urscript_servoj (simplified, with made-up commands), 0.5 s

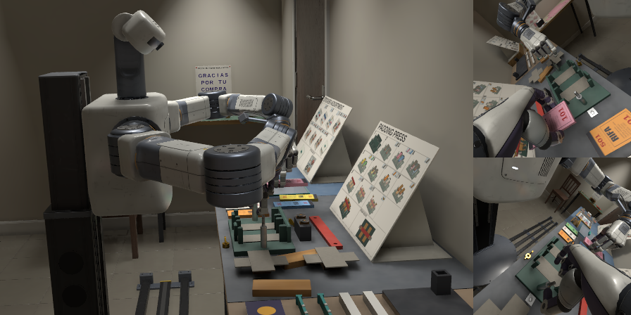R joints 92 58 -90 131 114 -59 -36, 338 -106 905, -3 0 -100, -22 97 1, 33, tips 15 14 109, 15 81 110, 6 43 73, -10 41 65, -21 39 59. L joints 91 59 -87 118 113 -62 -37, 427 138 918, 1 0 -100, 2 100 0, 45, tips 15 -16 124, 23 -76 125, 6 -76 125, -10 -41 56, -22 -41 51. Torso joints 590. Base. Camera 213 -1449 1328, 6 98 -21, 100 -7 -3
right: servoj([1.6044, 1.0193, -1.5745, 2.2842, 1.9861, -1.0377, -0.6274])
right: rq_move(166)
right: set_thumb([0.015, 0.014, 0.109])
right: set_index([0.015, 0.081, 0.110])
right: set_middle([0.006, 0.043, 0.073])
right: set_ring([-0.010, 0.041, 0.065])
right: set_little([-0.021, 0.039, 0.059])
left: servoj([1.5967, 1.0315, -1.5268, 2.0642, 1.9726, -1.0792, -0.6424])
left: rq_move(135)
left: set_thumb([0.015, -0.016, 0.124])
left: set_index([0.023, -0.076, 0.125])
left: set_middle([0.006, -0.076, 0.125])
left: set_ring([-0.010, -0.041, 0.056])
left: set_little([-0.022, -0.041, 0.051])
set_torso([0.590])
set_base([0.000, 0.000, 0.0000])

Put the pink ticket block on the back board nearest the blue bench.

right: servoj([1.5448, 1.0609, -1.5214, 2.1644, 2.1784, -1.3285, -1.1562])
right: set_index([0.015, 0.081, 0.111])
right: set_middle([0.006, 0.043, 0.074])
right: set_ring([-0.010, 0.041, 0.066])
left: servoj([1.6406, 0.8798, -1.5899, 2.3335, 1.7013, -0.9230, -0.1458])
left: rq_move(175)
left: set_thumb([0.016, -0.032, 0.122])
left: set_index([0.023, -0.068, 0.124])
left: set_middle([0.006, -0.069, 0.123])
left: set_ring([-0.010, -0.042, 0.056])
left: set_little([-0.022, -0.042, 0.050])
set_torso([0.591])
set_base([0.000, 0.000, -0.0004])
